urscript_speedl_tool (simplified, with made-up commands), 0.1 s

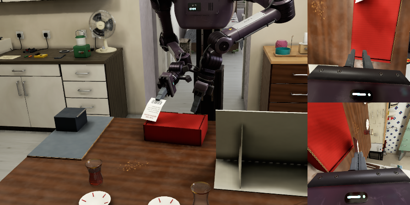R -3 500 1358, -46 42 -78, -21 -91 -37, 0. L 140 507 1244, -33 94 -4, 30 14 94, 19. Base. Camera 658, -2 35 93, 100 5 0

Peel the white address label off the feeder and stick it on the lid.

right: speedl(in_tool([0.167, -0.020, -0.036, 0.01, 0.56, -0.23]), a=5)
right: rq_move(243)
left: speedl(in_tool([-0.003, 0.004, 0.001, 0.01, 0.03, 0.00]), a=5)
left: rq_move(222)
set_base([0.000, 0.000, 0.00])
